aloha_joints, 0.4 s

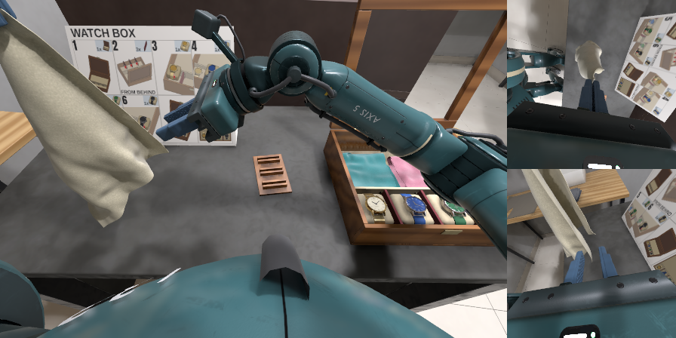R joints 71 13 -63 107 -95 55 -8, 371 169 219, -4 88 -48, 100 5 0, 28. L joints -1 139 38 106 -39 101 132, 314 264 383, 6 9 -99, 100 6 7, 2. Torso joints 256. Base. Head 6 49. Camera 107 8 431, 66 7 -75, 10 -100 0
[-0.019, 2.419, 0.670, 1.851, -0.677, 1.754, 2.306, 0.02, 1.239, 0.232, -1.097, 1.862, -1.664, 0.963, -0.132, 0.25, 0.256, 0.000, 0.000, 0.000, 0.100, 0.851]

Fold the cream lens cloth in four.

[-0.019, 2.419, 0.670, 1.851, -0.677, 1.754, 2.306, 0.02, 1.251, 0.138, -1.039, 1.602, -1.395, 1.092, -0.520, 0.25, 0.256, 0.000, 0.000, 0.000, 0.101, 0.851]
